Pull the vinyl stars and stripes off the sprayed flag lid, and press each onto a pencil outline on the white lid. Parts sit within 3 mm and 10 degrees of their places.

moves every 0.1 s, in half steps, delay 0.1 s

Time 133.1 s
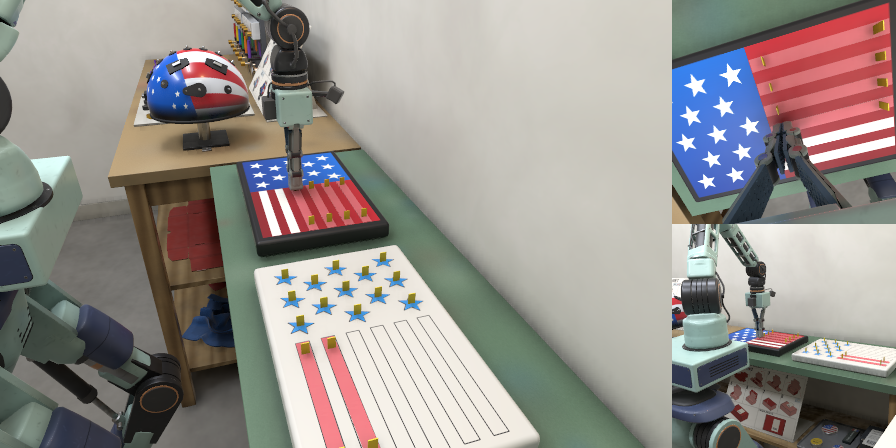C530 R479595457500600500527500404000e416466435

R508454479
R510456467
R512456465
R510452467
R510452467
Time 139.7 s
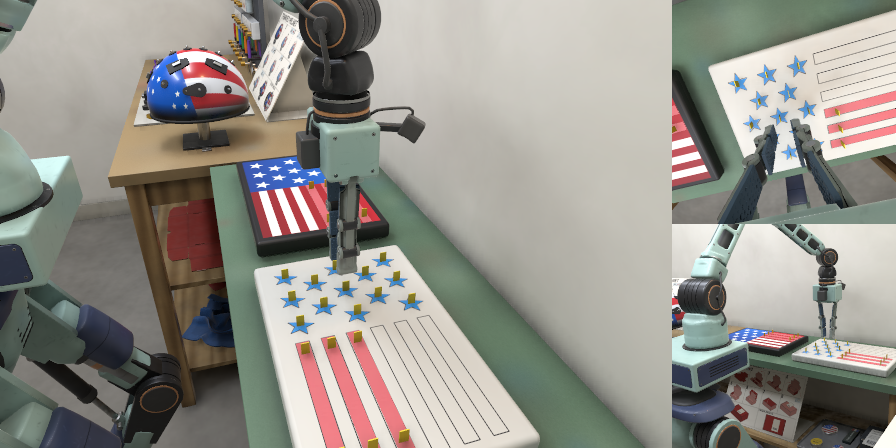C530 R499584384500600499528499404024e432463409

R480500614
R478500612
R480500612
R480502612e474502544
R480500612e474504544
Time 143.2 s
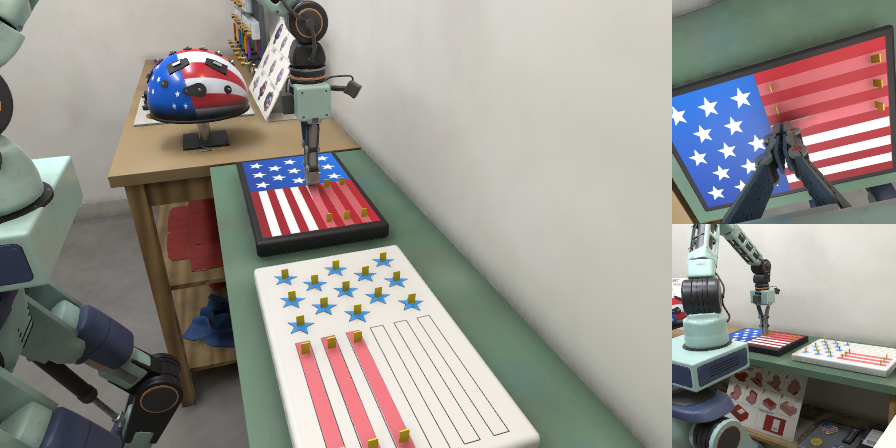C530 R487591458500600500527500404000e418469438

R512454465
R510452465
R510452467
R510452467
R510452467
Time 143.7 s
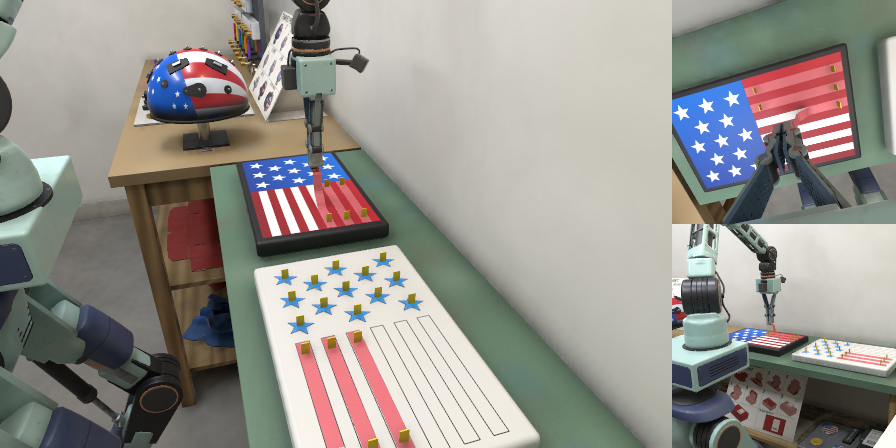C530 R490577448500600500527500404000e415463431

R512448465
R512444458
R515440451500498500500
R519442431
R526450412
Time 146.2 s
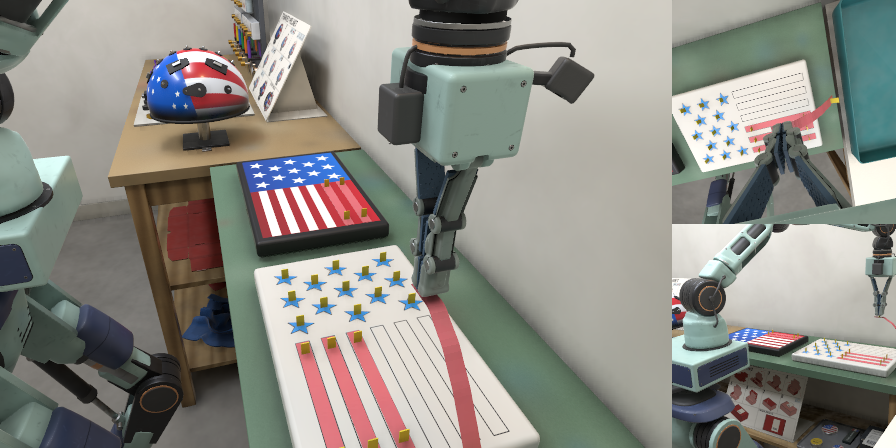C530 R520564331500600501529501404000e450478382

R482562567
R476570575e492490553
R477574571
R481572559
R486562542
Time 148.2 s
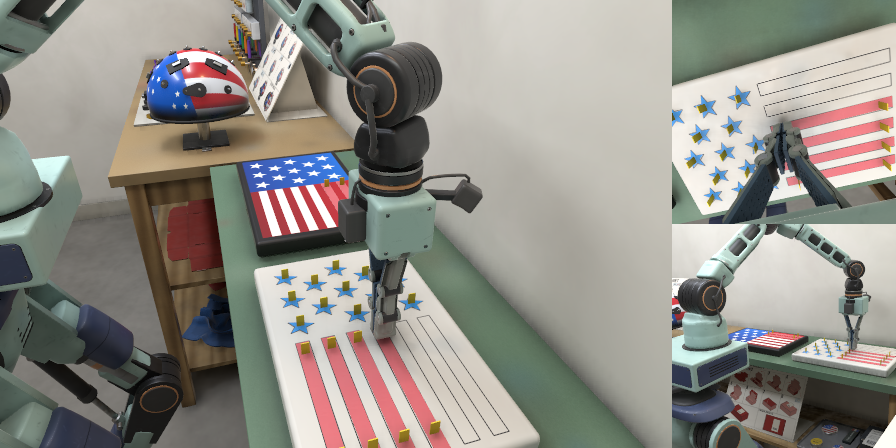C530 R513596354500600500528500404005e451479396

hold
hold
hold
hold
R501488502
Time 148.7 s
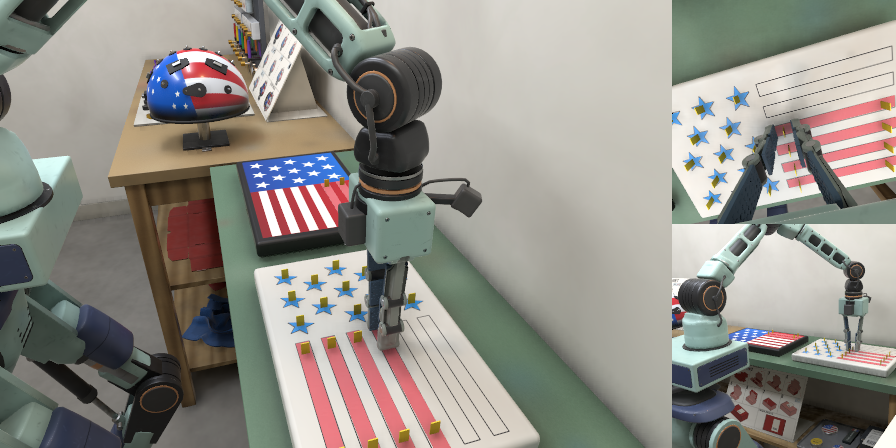C530 R513596354500600500528500404024e451479396

R501466502
R497452516
R492452540
R488462571e468474544
R482476594
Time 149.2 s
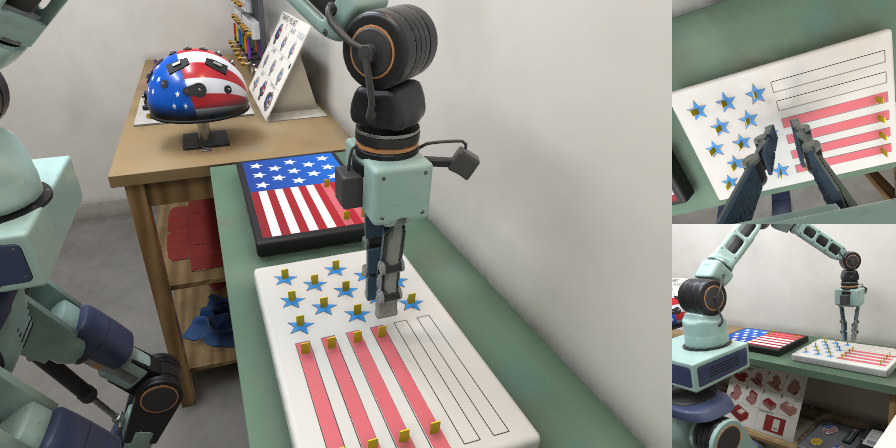C530 R511585365500600500528500404024e445473401

R479488610
R480494612
R480498612
R480500612
R480500612e470496550
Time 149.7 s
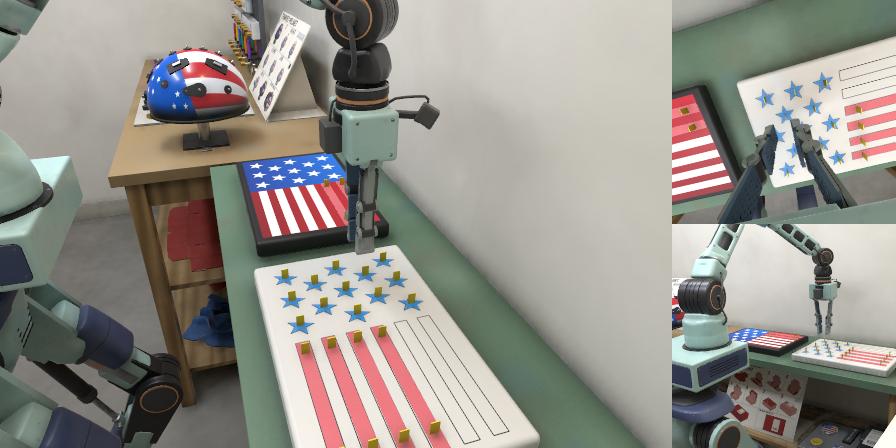C530 R506584396500600500528499404024e434467414

R480500612e471498552
R478502612
R480500612
R480500612
R480500612
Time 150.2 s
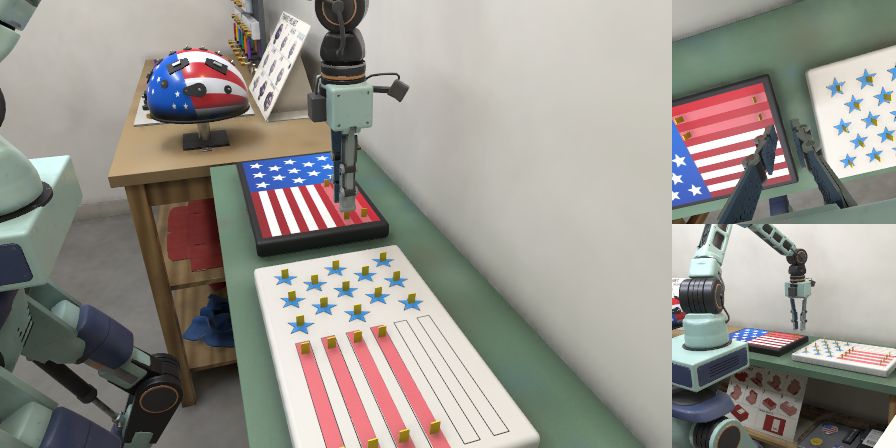C530 R500584426500600499528499404024e426467427

R480502612
R478504614e478518547
R480512606
R482520599
R485524583
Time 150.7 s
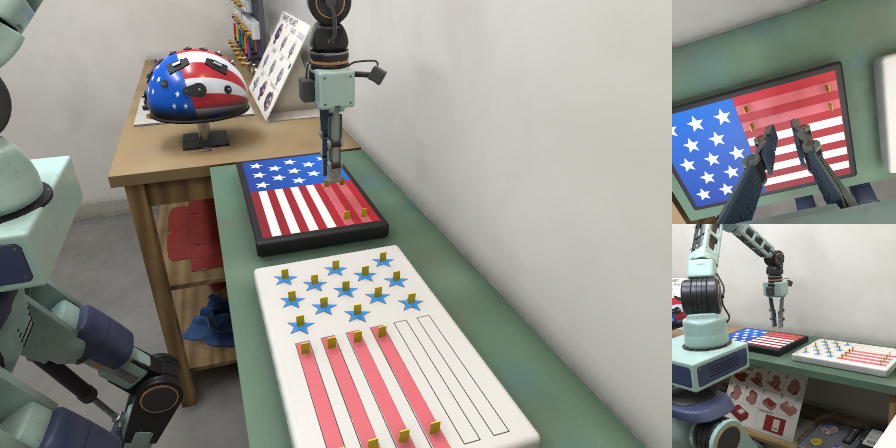C530 R495587455500600499528499404024e421472439

R488526561
R495520535
R498510513
R499502503
hold
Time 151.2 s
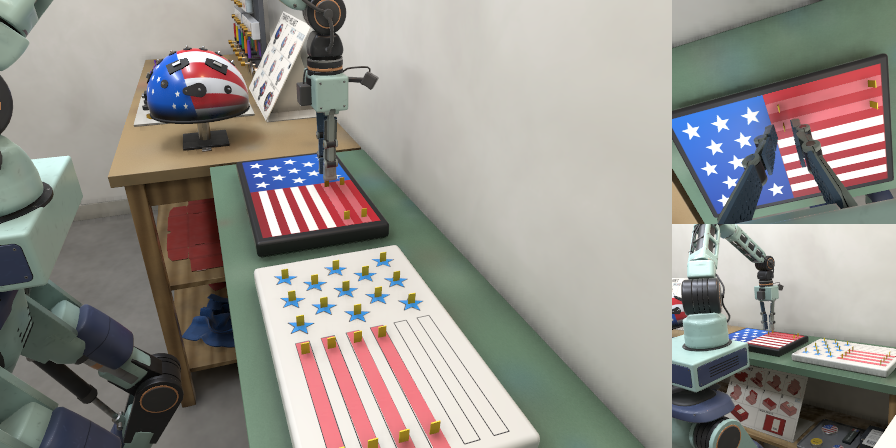C530 R494590461500600500528500404024e421475443

hold
R500516500
R500528500501502502500
R499526498
R500512500500500500500
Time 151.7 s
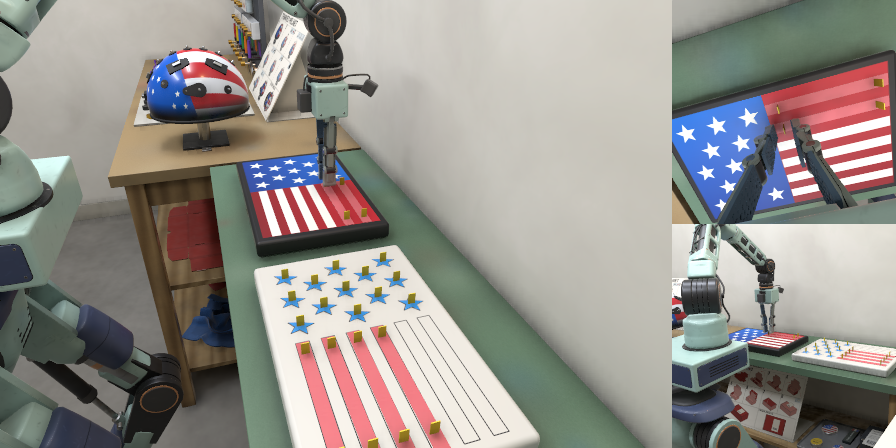C530 R494595461499600500527500404024e423477444

R500504500
hold
hold
R500500500500500500476
hold
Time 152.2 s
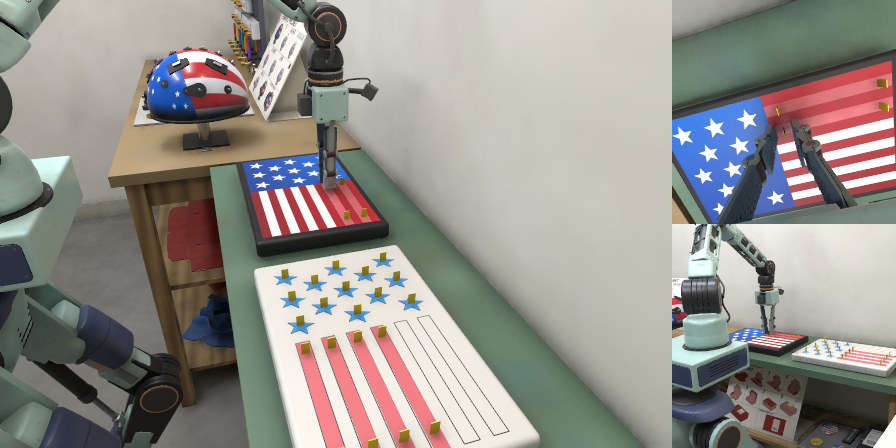C530 R494595461500600500527500404022e423477444

hold
hold
hold
hold
R501484496
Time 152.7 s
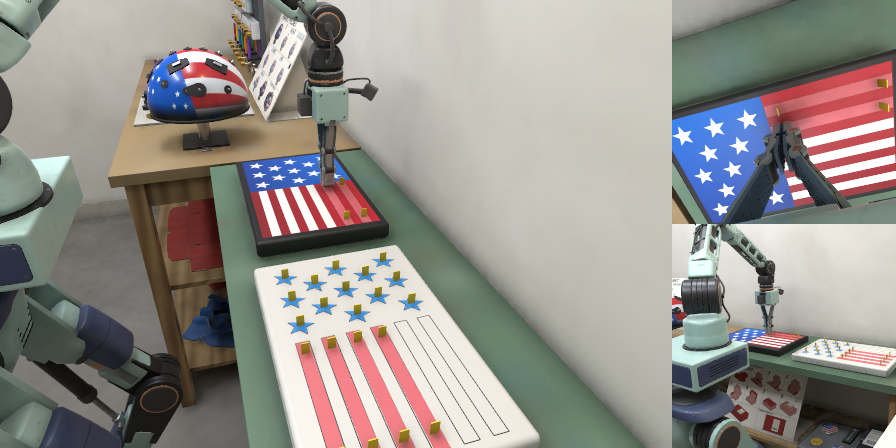C530 R494595461500600500527500404000e423477444

R501466491
R505454477
R510456467
R510456465e492480482
R510454467
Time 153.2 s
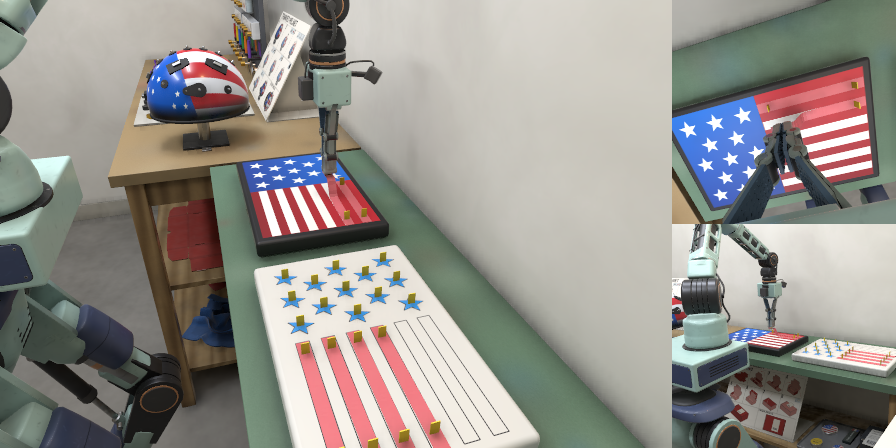C530 R496583454500600500527500404000e421472439

R509452470
R510452467
R510452465
R510450465
R512446460
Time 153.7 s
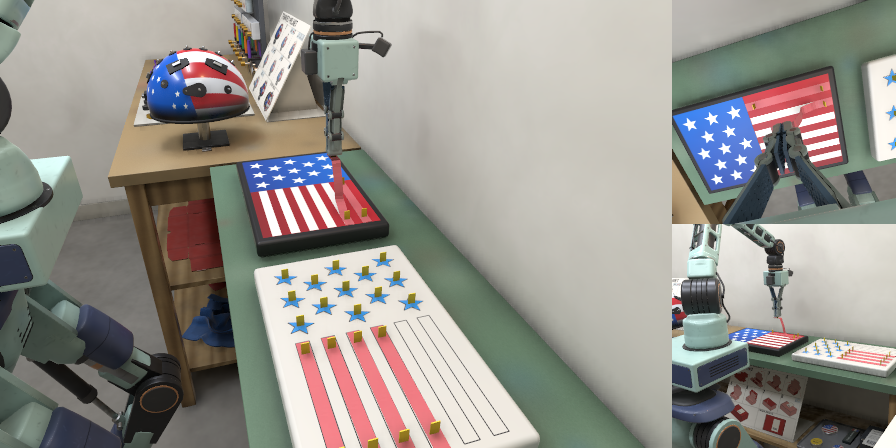C530 R499570445500600500527500404000e419466432

R515438451
R519440431
R526450412e506484467
R530466398e515490468
R529480396e521496468
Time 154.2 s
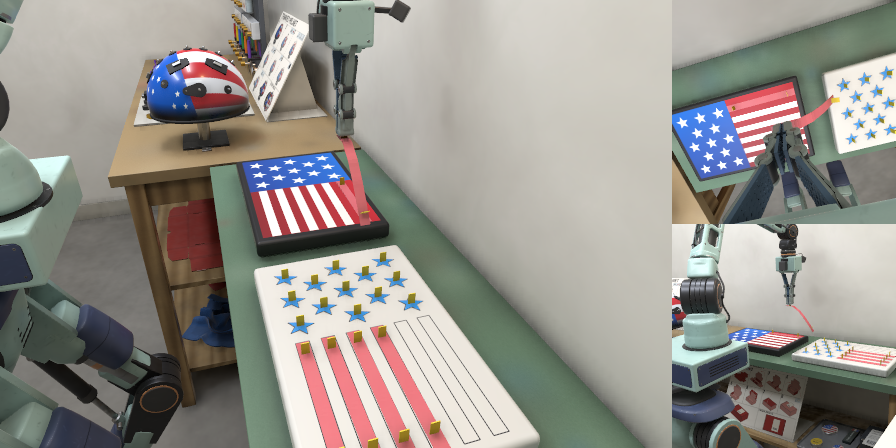C530 R505557423499600500527500404000e420462423

R530492391e525500467
R529498389e529504467
R530500391e532508469
R530500391e536510467
R530500391499498498500e537512465
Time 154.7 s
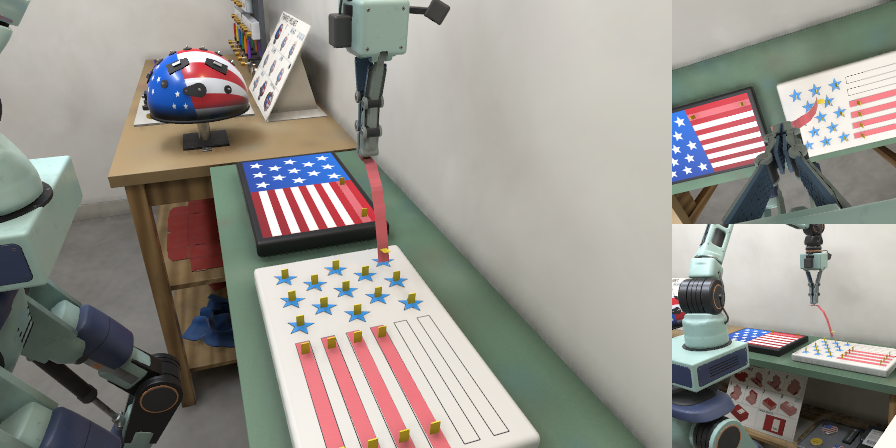C530 R512556393499600500528501404000e429463414

R530500393
R530502391
R530500391
R528500392
R528500394
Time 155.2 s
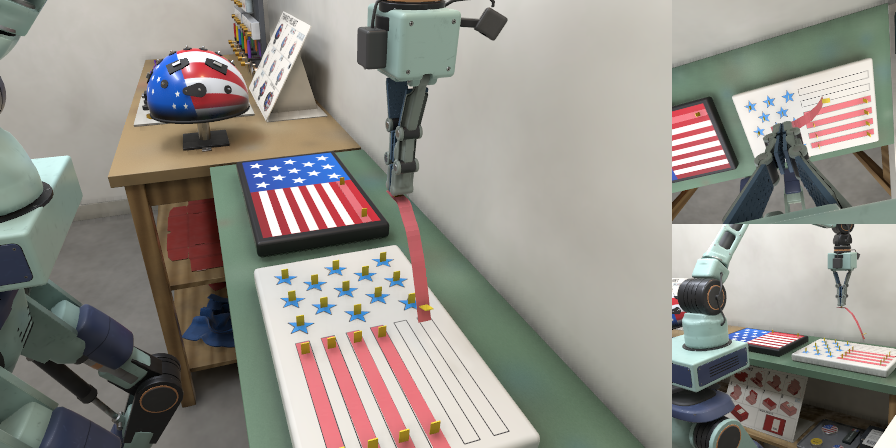C530 R520556364499600500528501404000e441469401

R530500391e546536447
R530502391e545542443
R528506394e542544436
R527512401e538546435
R519524424
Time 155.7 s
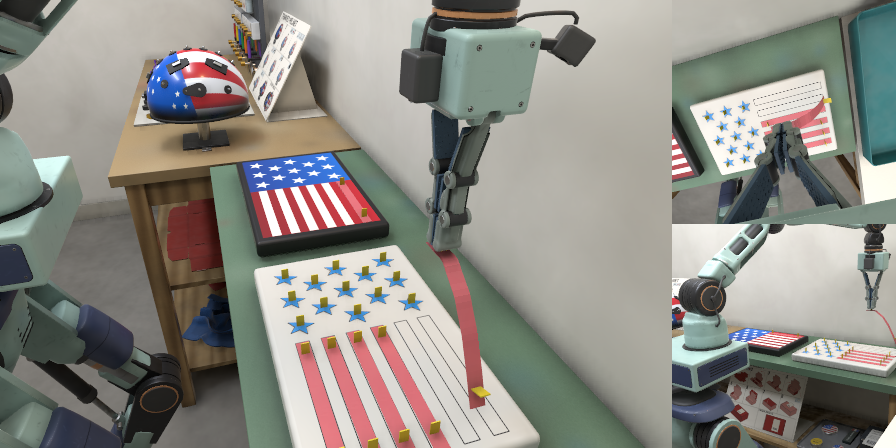C530 R527558336499600500528501404000e453481385

R510538455
R500548500
R488556540
R480564568
R477570577
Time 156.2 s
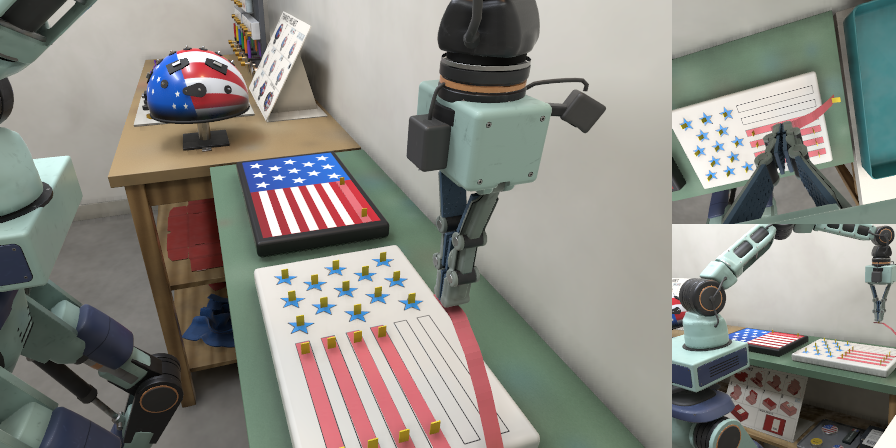C530 R525571340500600500528500404000e454482387

R479574570
R483572558
R486562542e506510530
R490546527
R496524512
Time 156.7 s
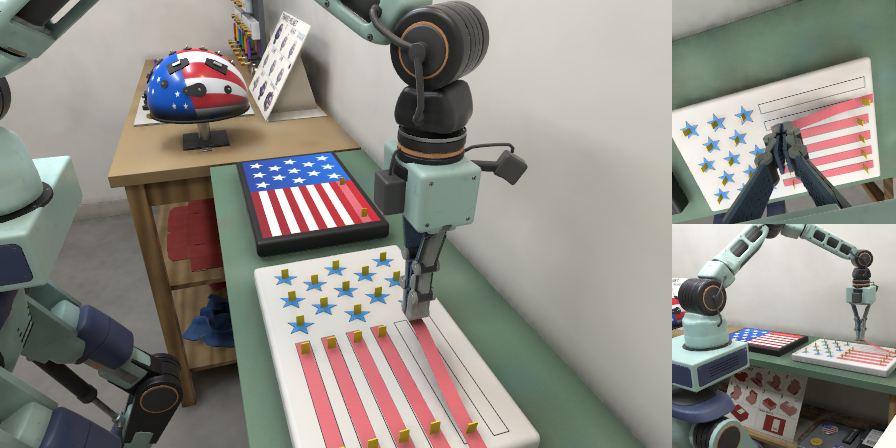C530 R521589354500600500528500404000e454482397

hold
hold
hold
R497514505
R496528512
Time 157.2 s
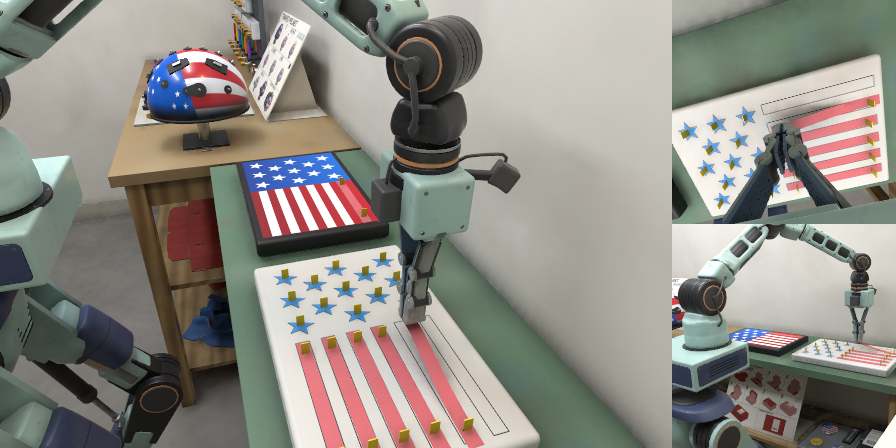C530 R521592355500600500528500404000e454482397

R496528512
R496520508
R499514503
R499510503
hold
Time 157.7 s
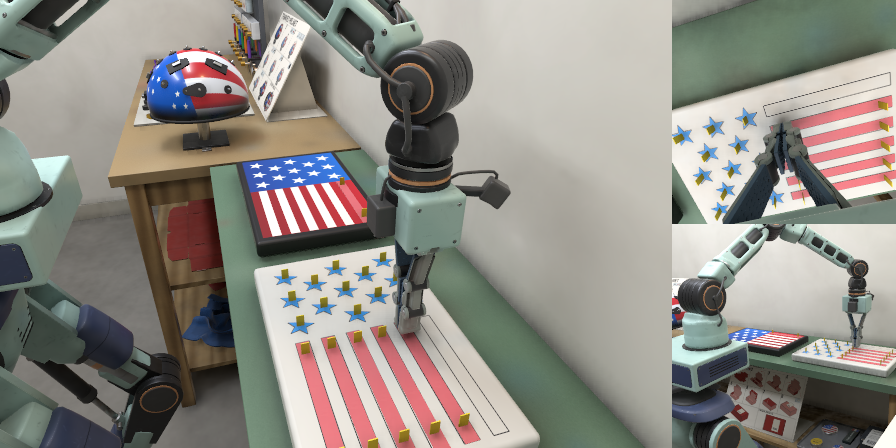C530 R520595356500600500528500404000e455484398

R499510503
hold
hold
R501510502501500502518
hold
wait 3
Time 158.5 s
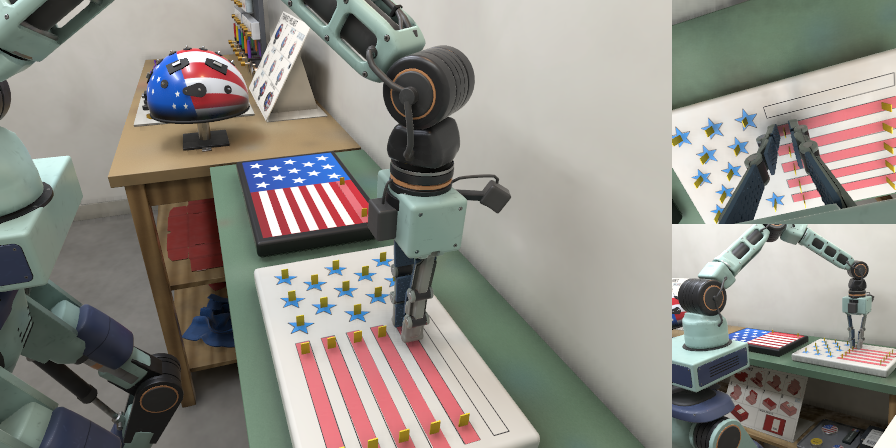C530 R520596357499600500528500404024e455484398

hold
R500488500
R500466500
R497452516
R492452540
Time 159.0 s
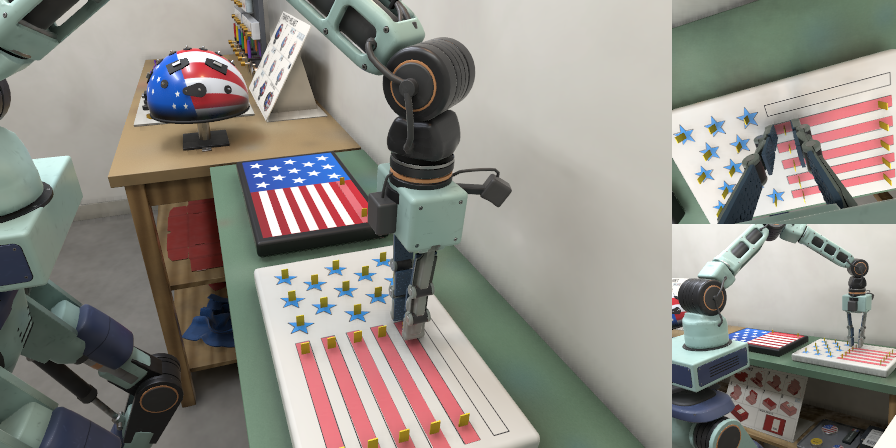C530 R520591357500600500528500404024e453481398

R487462569500500500500
R482474594e464472556
R480486607
R478494614
R480498612
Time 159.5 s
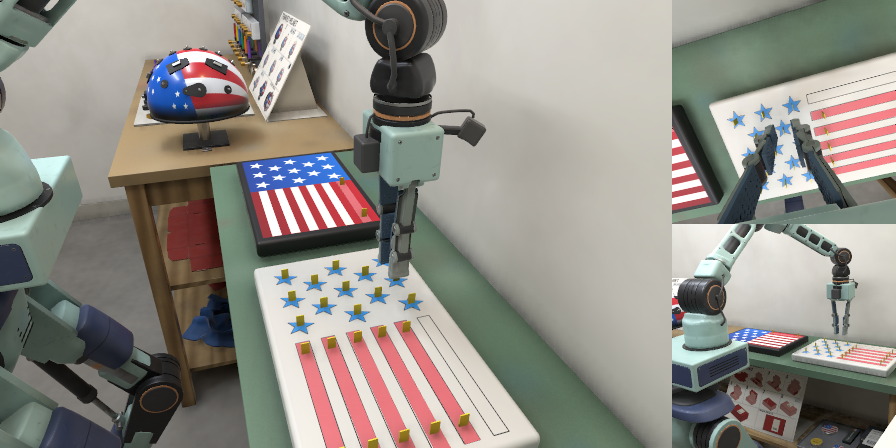C530 R516584383500600500528500404024e443474412

R480500612
R478502614e469496552
R480500614
R480500612
R480500612
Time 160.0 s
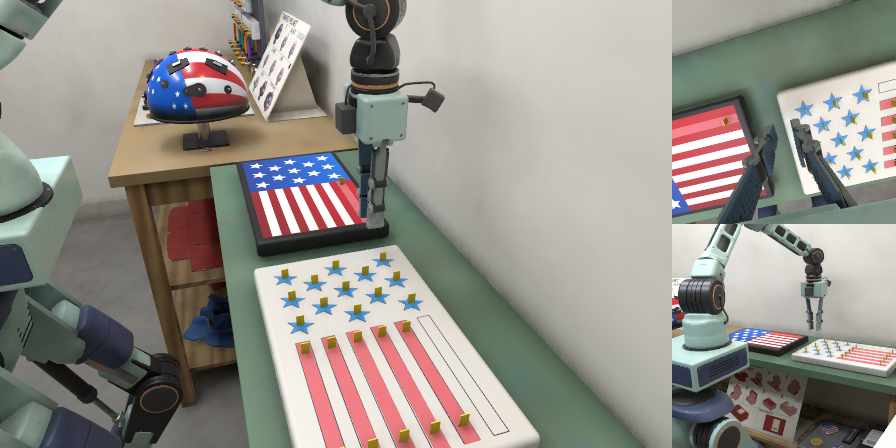C530 R510584413500600500528500404024e434472425

R478500612
R480500612500502500500e473510547
R480502612e476514548
R480506614e479516545
R480512606e484520541
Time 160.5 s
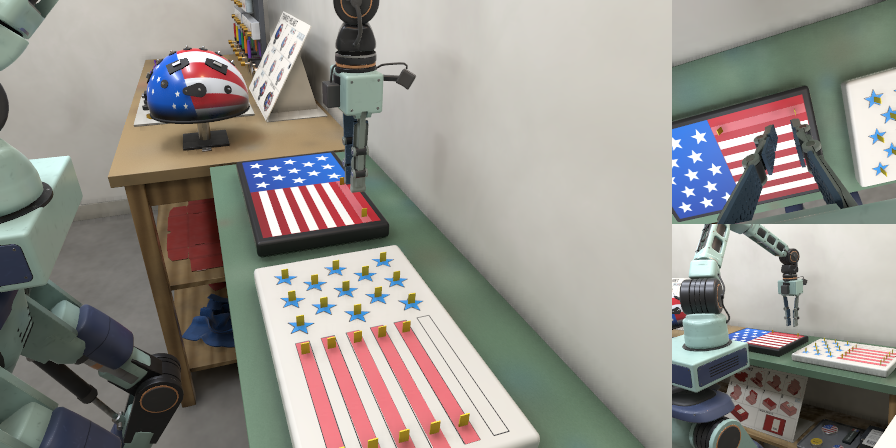C530 R505584444500600499527499404024e427475437

R482520599e487526538
R483524583e494526533
R488526561e498522526
R495520535e501516516
R498512513
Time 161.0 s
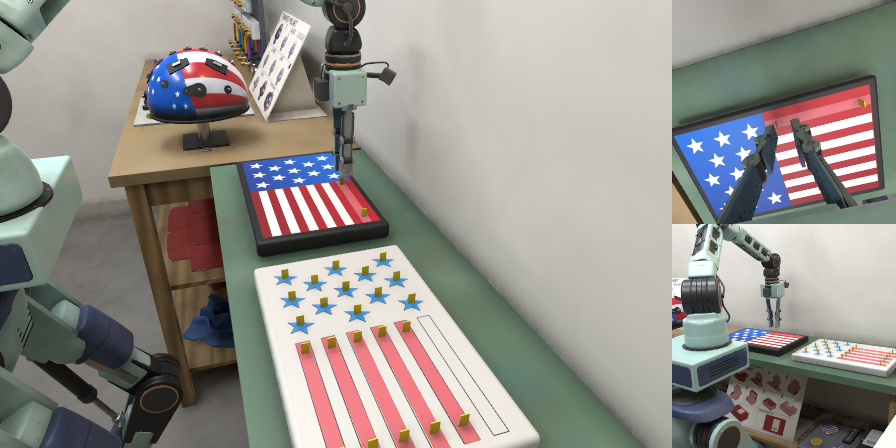C530 R502590463500600499527499404024e425481446

hold
hold
hold
R500514500
R502526499
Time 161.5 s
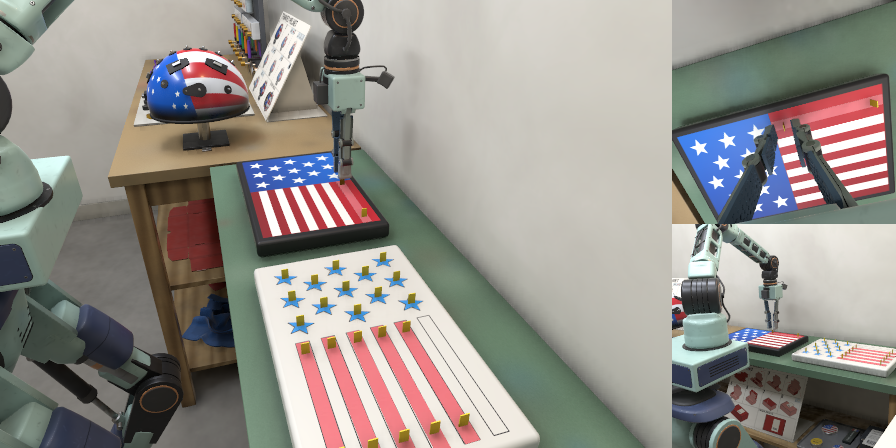C530 R502591464500600500527500404024e425481446

R502526499
R500514500
hold
hold
R500500500500500500476
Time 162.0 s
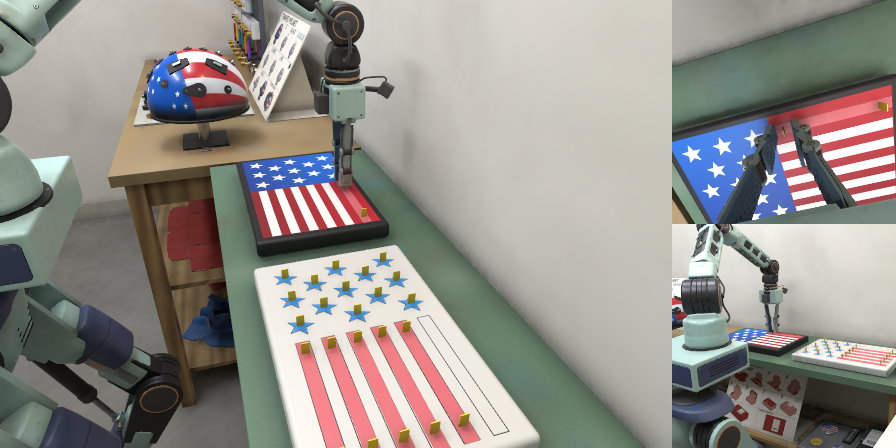C530 R502595464500600500527500404024e427483447

hold
hold
hold
hold
hold
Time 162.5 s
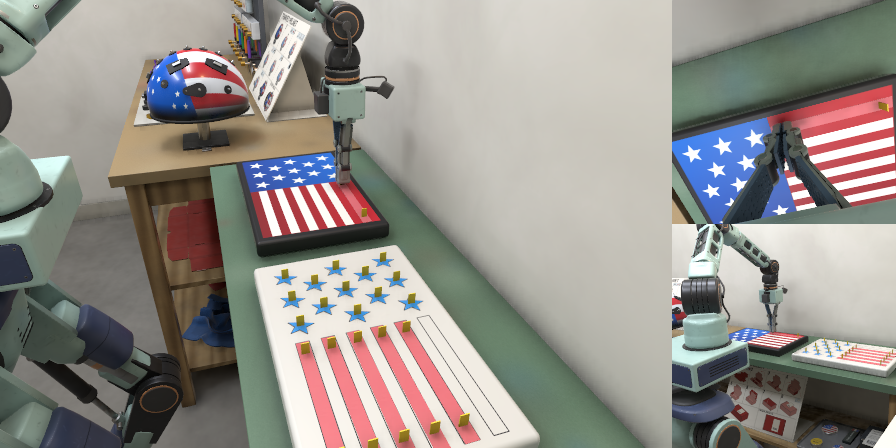C530 R502595464500600500527500404000e427483447

hold
hold
R501484496
R503468491
R507454477500500500500
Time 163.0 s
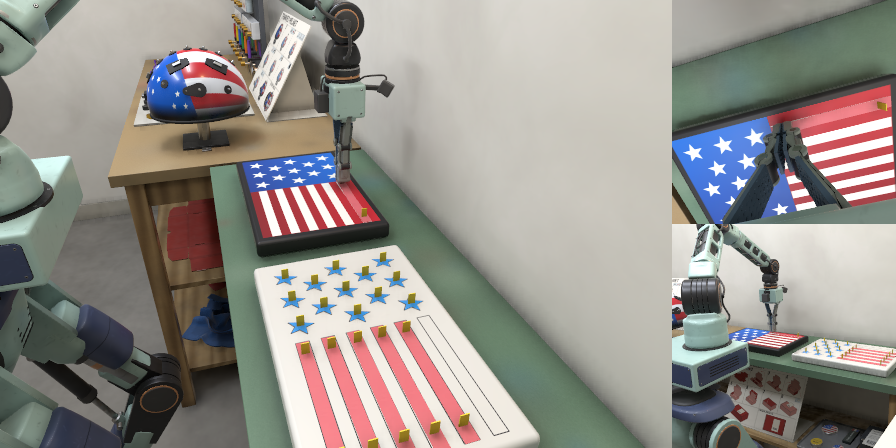C530 R502591462500600500527500404000e426481445

R510456467
R512456465
R510452467
R510450465
R510452467
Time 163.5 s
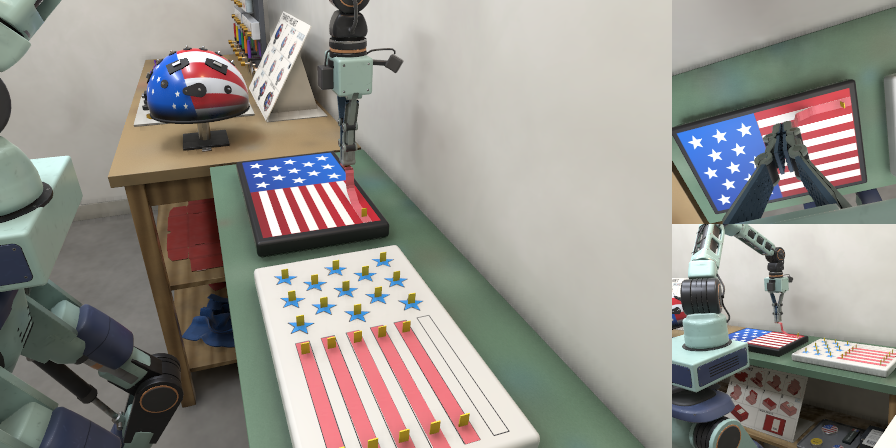C530 R505579454500600500527500404000e425475439

R510454467e495484485
R510450467
R512444460
R515440449
R519440431
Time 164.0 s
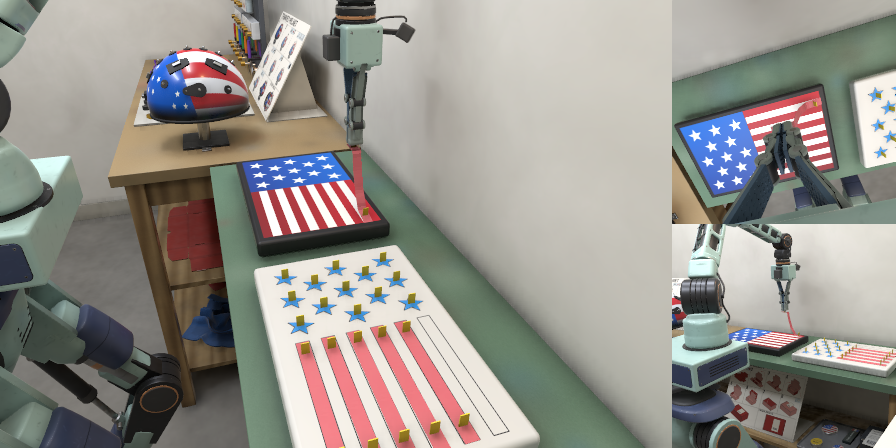C530 R508563441500600500528500404000e424469433

R524448412
R528466400
R528480394e525498467
R528492394
R530498393
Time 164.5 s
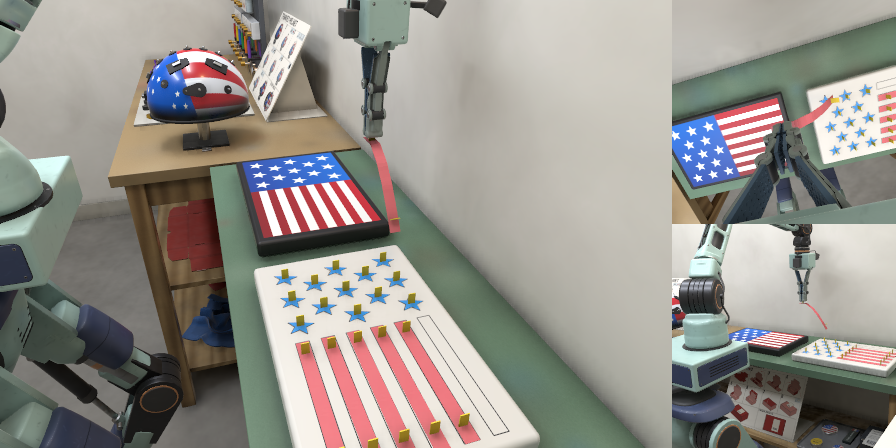C530 R514556417500600500527500404000e429467422

R532500391
R530502391
R530500391
R529500389e539518460
R530500391499498498500e541522459
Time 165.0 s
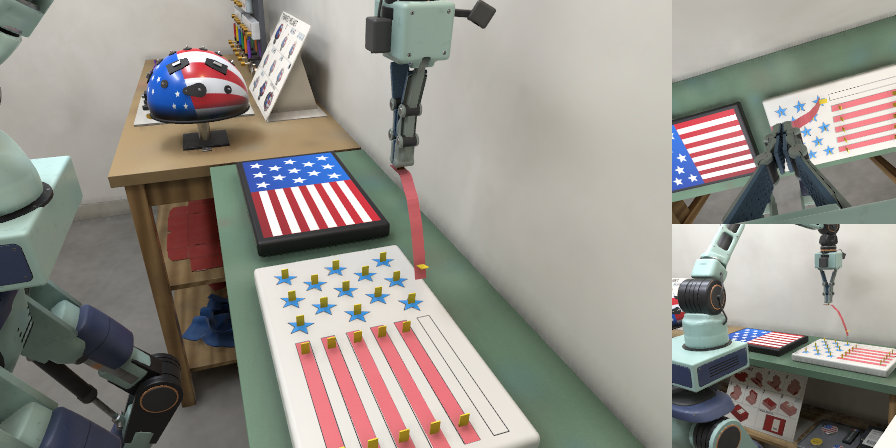C530 R523556384499600500528500404000e440470411

R530502391
R529500389
R530500391
R528500394
R528502394
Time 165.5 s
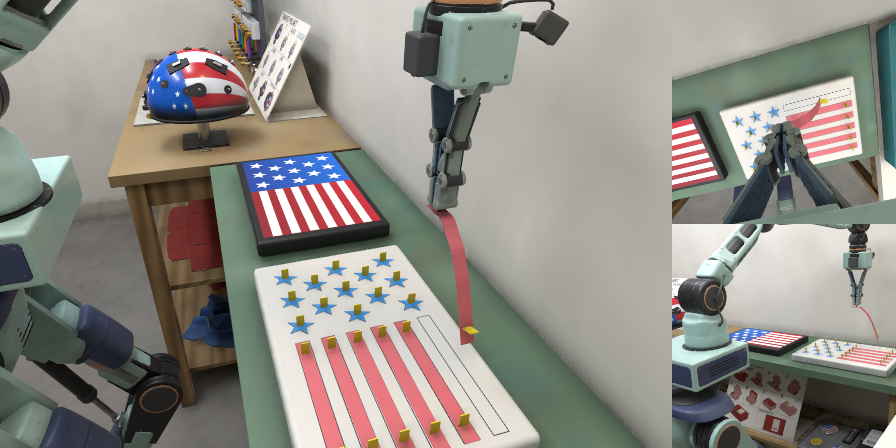C530 R531556354499600500528500404000e451478395

R528506392
R527512401
R519524424
R512538454
R501548502e507508516
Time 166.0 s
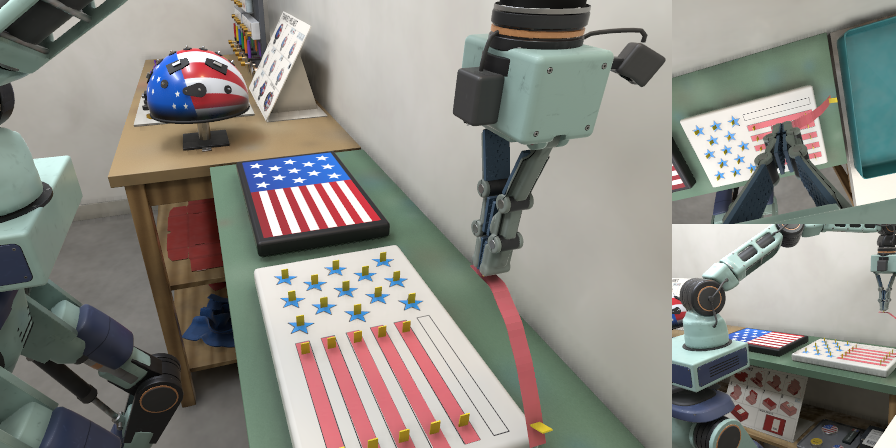C530 R535561335500600501528501404000e459491377

R488554540
R480564568
R476570575
R479576570
R481572559
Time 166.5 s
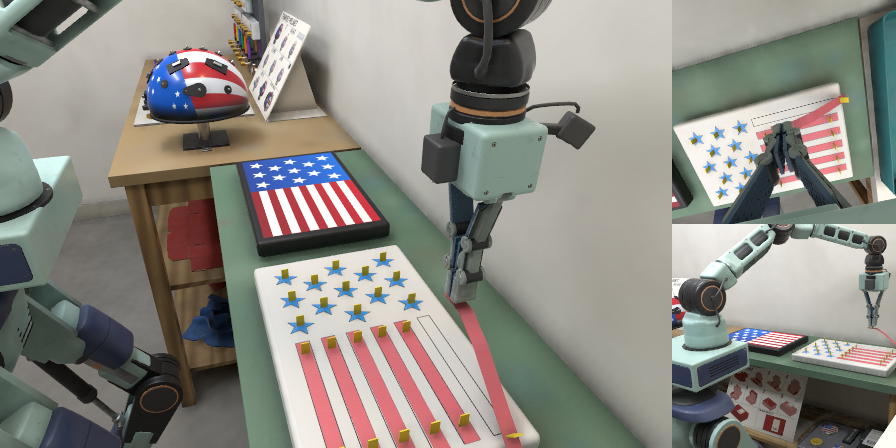C530 R531579350500600500528500404000e457486392

R486562542
R490546528
R496524514
R499506503
R499500498
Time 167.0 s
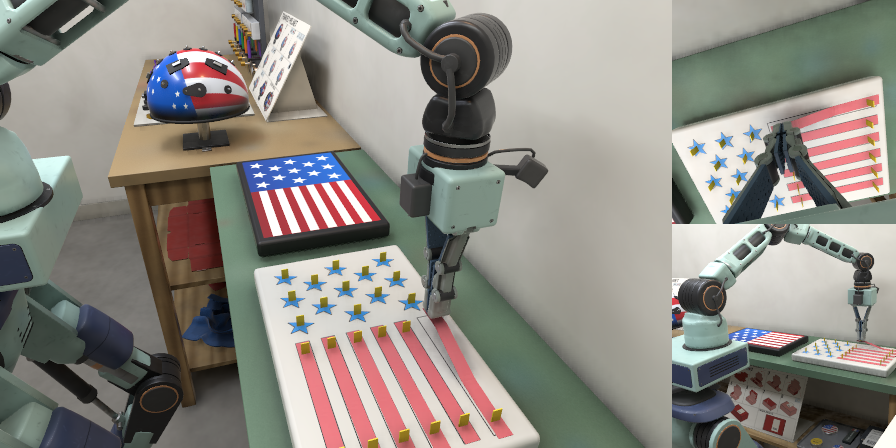C530 R529589357500600500528500404000e457487397

hold
R500502500
R497514505e503508510
R495526510
R495528510
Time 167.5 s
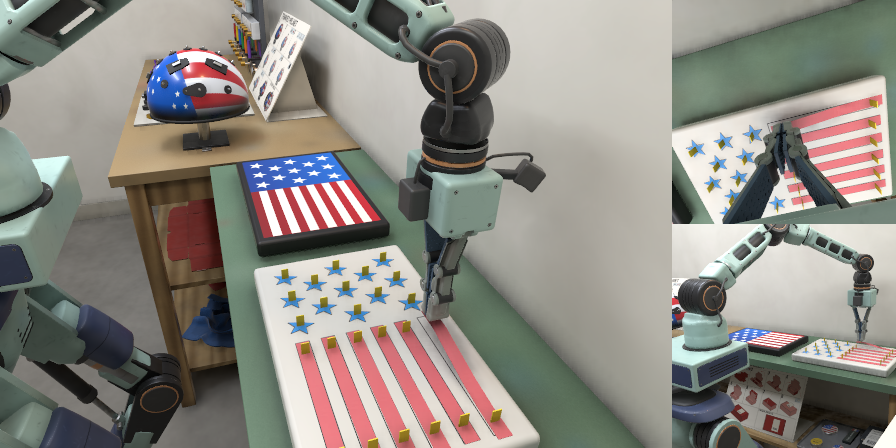C530 R528592358500600500528500404000e458489398

R497520509
R499514504
R501510502
hold
R501510502
hold
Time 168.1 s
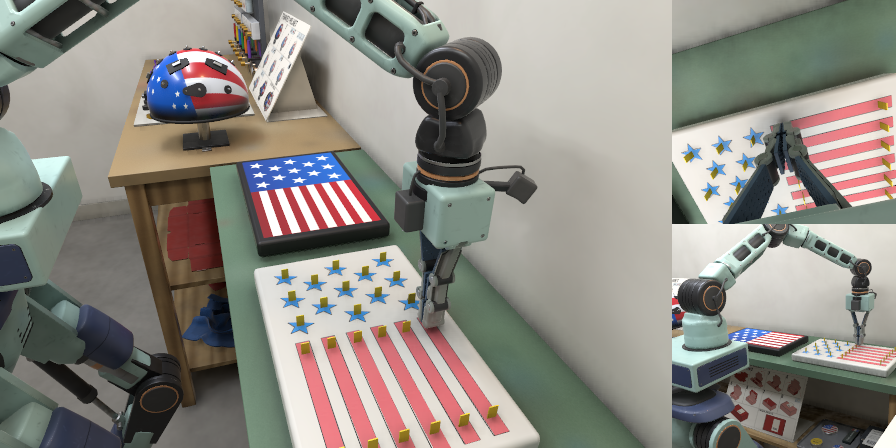C530 R528595359500600500528500404000e458489398

hold
R501510502501500502518
hold
hold
hold
hold
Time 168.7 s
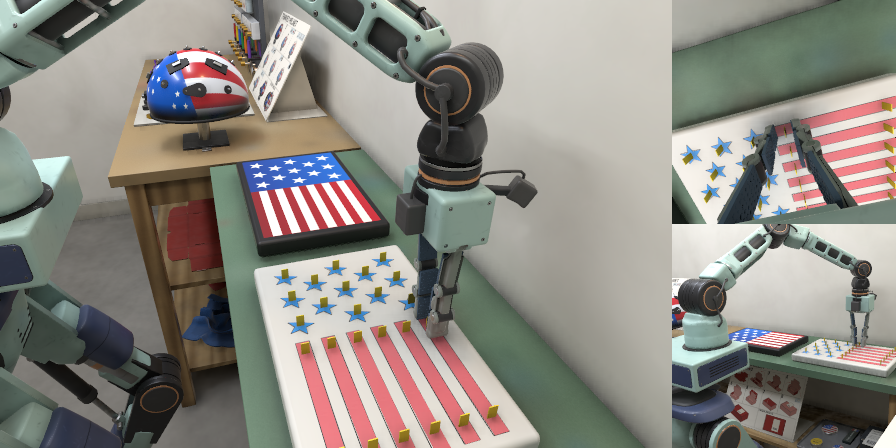C530 R528596359499600500528500404024e459490398

hold
R497490499
R497472499
R492450502
R486432502
R472422505
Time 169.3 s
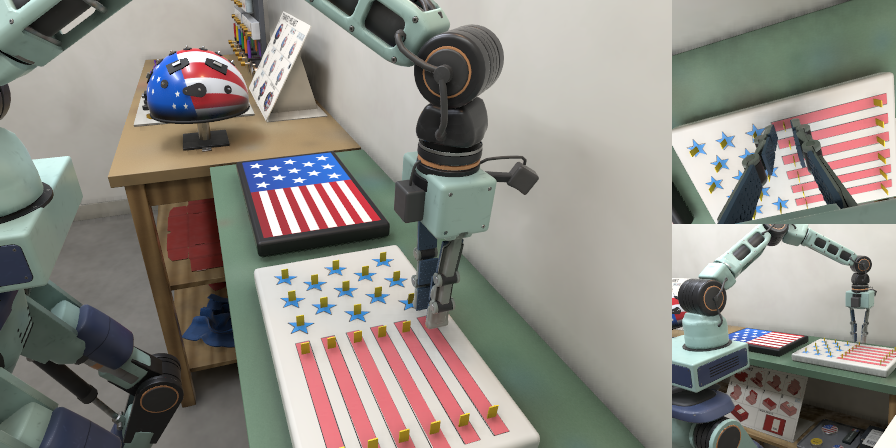C530 R526586359500600500528500404024e455484399

R458416507
R444418510e444438521
R436426510
R432436512
R432446512
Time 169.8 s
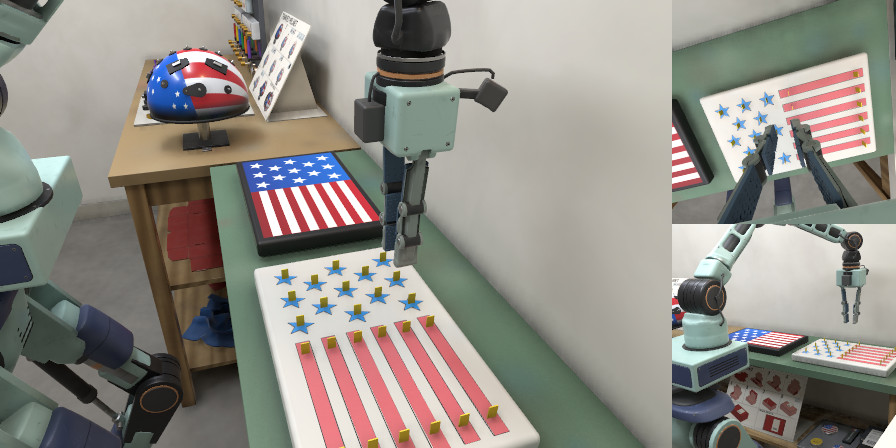C530 R513567362500600500528500404024e438467403

R442460510
R454470509
R472482503
R488492502
R498500501
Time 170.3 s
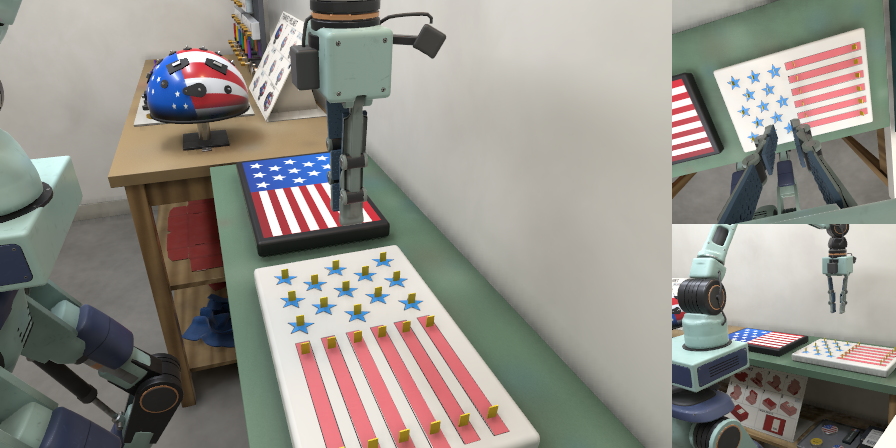C530 R501559364500600500528500404024e428459403

hold
hold
hold
hold
hold
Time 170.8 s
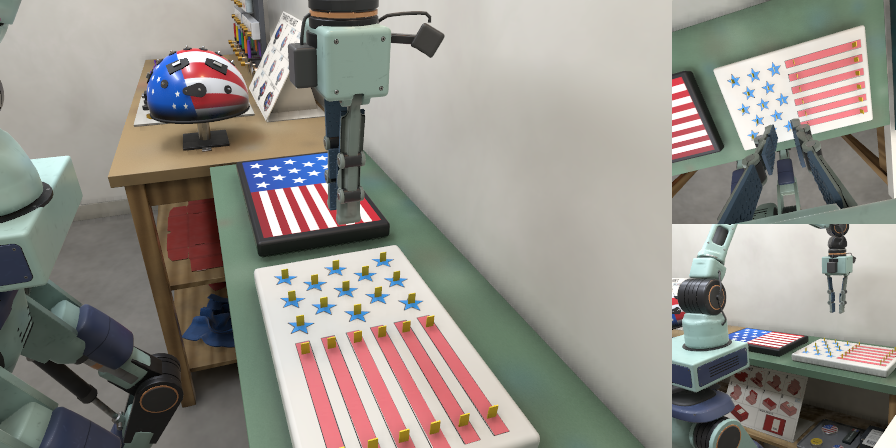C530 R501559364499600500528500404024e428460403

hold
hold
hold
hold
hold
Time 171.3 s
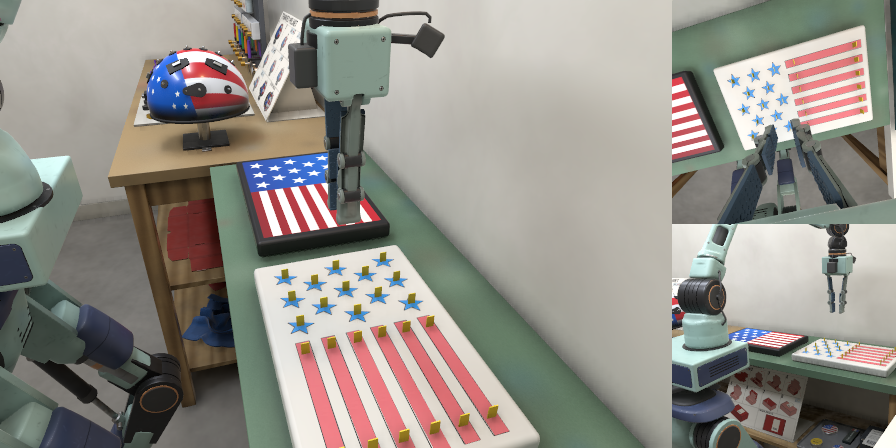C530 R501559364499600500528500404024e428460403

done
